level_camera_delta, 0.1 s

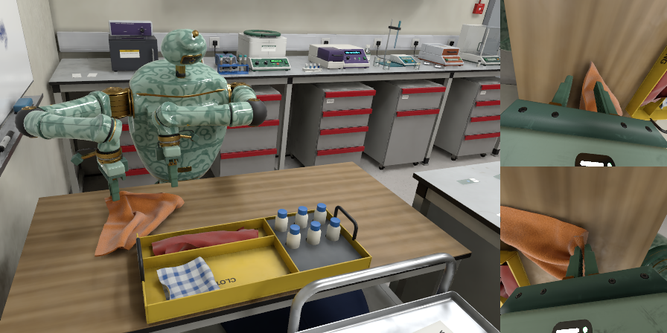R -377 586 950, 0 100 0, -58 0 82, 6. L -221 583 1049, 8 98 -18, 33 -20 -92, 41. Base. Camera 1462, 2 44 90, 100 -5 0

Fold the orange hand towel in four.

R500500500500500500499 L501501499500500502500 B500500500
